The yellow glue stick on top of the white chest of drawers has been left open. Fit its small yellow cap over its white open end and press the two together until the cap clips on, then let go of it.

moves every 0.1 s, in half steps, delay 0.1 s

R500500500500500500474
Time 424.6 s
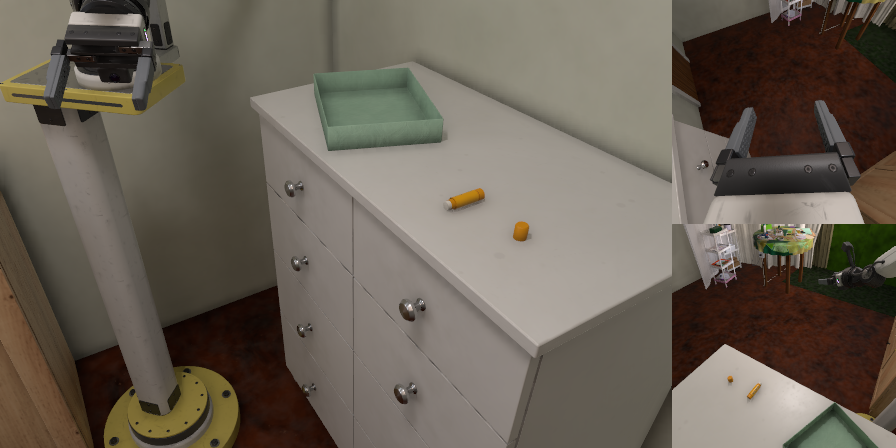C535 R442552372504543410401492492068

R515506507503500499500
R539514516503502497500
R562520524510508493500
R574526530518514489500
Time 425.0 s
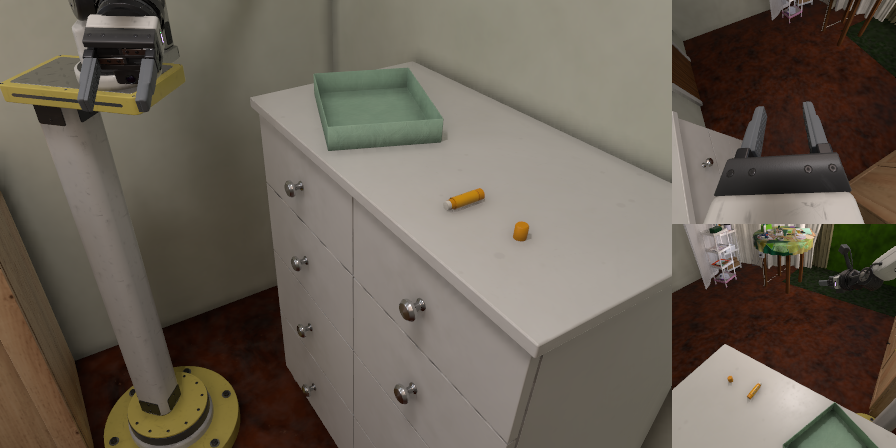C535 R447554374503545411400494493042

R580528532525518485500
R580530532527520484500
R577530533530520483500
R579532534530520483500
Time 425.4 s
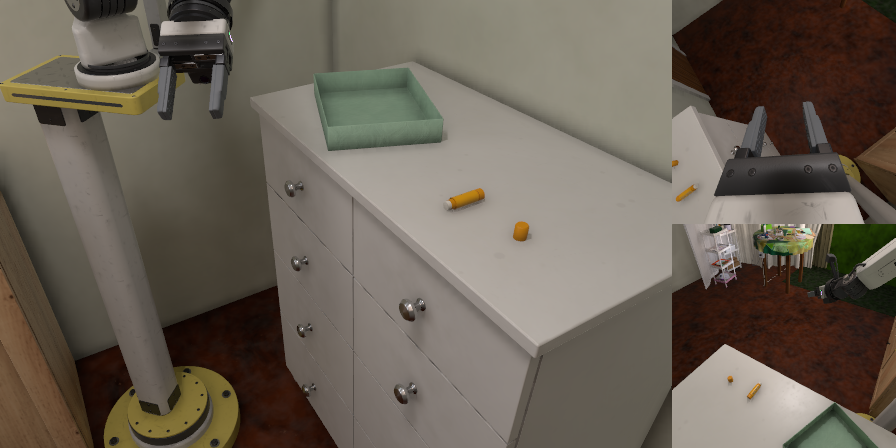C535 R464560381497559420400504506042

R581532535531520481500
R581532535531522481500
R578532536531522481500
R578532536530520483500
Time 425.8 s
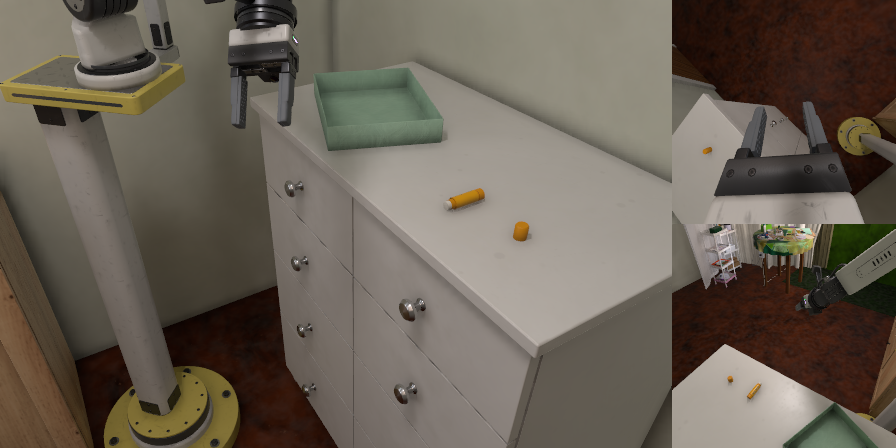C535 R480566388495576435404514523042

R579532534530520483500
R579532534530522483500
R576532535531522481500
R574532534529520480500
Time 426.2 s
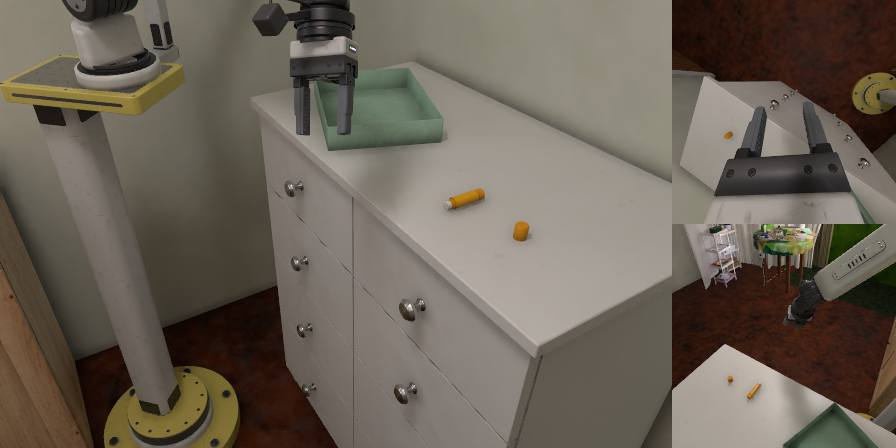C535 R497573395497588453411519541042

R573532534529520480500
R572532531530520483500
R570532530530522483500
R567532531530522483500
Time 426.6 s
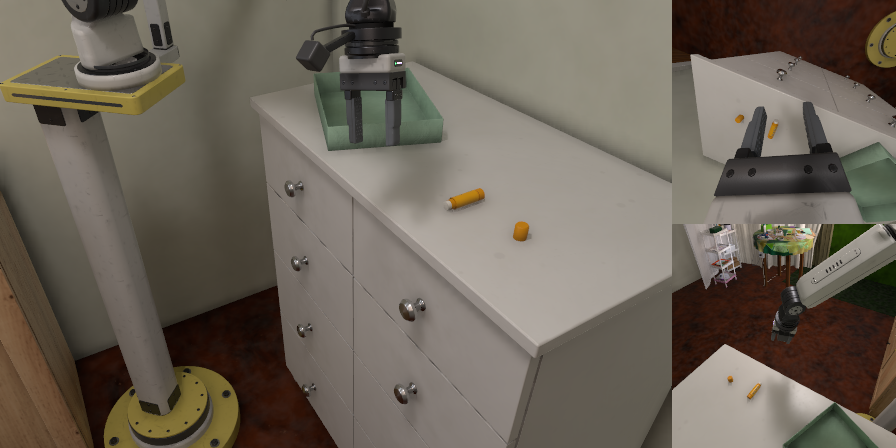C535 R512579402503596473421519558042

R565532530531520481500
R562532529529520480500
R556532526528522482500
R553530524530522483500
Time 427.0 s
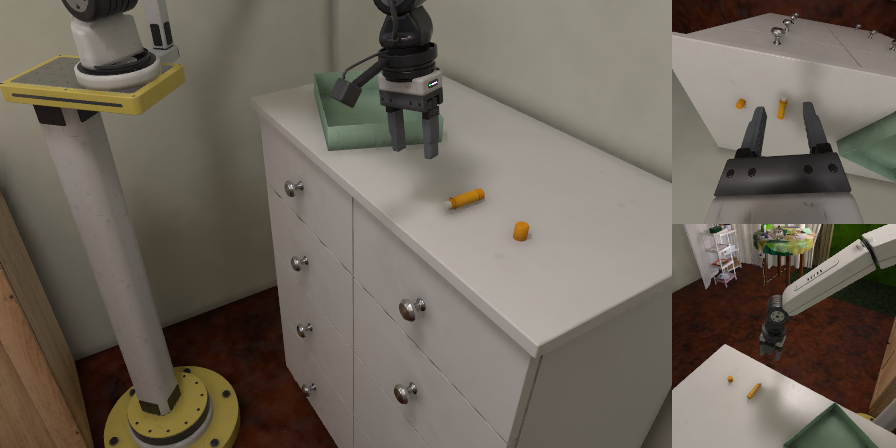C535 R525586408514599493433515573042

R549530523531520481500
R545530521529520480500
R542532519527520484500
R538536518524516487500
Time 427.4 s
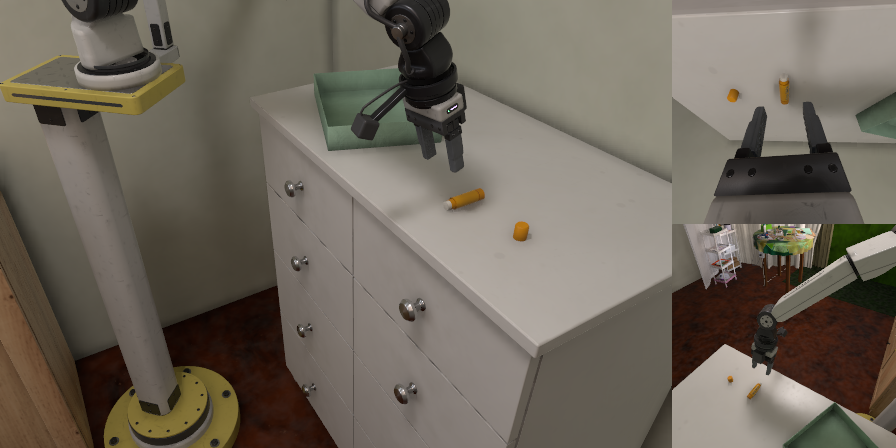C535 R534592412525596509445507583042

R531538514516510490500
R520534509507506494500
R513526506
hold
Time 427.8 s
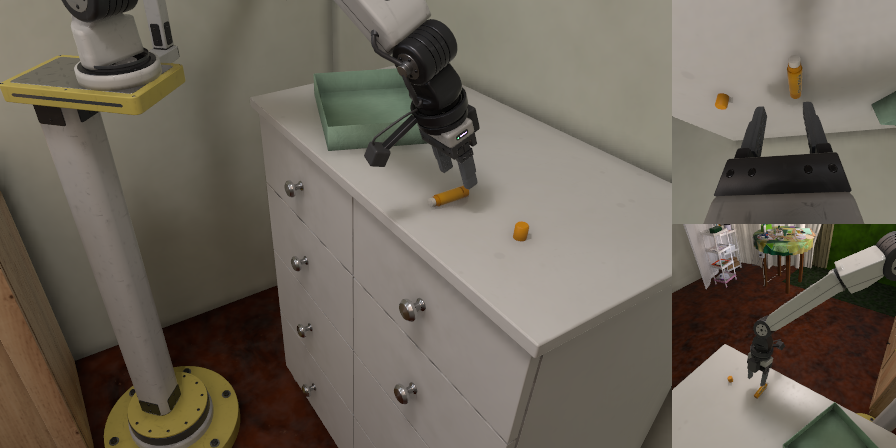C535 R541600415533593518453500588042

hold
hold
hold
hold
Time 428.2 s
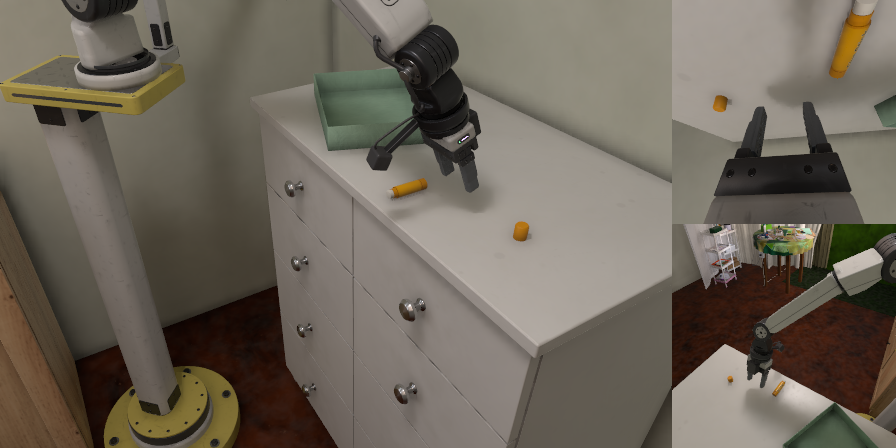C535 R542601416533593517453500588042

hold
R480484506
R454470514
R426468521
